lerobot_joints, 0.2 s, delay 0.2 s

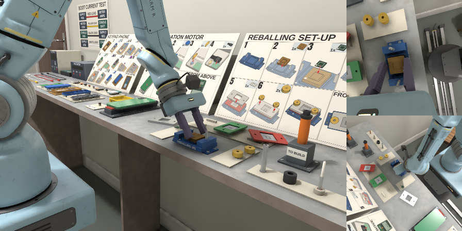R joints 24 24 19 138 -89 52 -43, 392 -163 36, 0 -58 -81, -100 1 -1, 38. Torso joints 414. Camera -29 -548 237, 66 70 -27, 73 -69 2
{"j1.pos": 24.3, "j2.pos": 23.7, "j3.pos": 18.5, "j4.pos": 137.9, "j5.pos": -89.1, "j6.pos": 51.8, "j7.pos": -42.8, "grip.pos": 53, "t1.pos": 413.5}

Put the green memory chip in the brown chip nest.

{"j1.pos": 24.4, "j2.pos": 23.3, "j3.pos": 18.5, "j4.pos": 138.3, "j5.pos": -89.1, "j6.pos": 51.6, "j7.pos": -42.8, "grip.pos": 69, "t1.pos": 413.6}
